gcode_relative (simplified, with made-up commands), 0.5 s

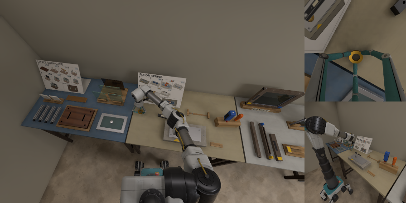R 608 102 14, 0 0 -100, -100 9 0, 40, tips 0 -24 199, 24 14 199, -24 14 199. Base. Camera 52 -4 1159, 50 -1 -87, -1 -100 0

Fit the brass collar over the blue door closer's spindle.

G91 G1 X-27.3 Y-42.5 Z38.3 A0.0 B0.0 C0.0 S25.4
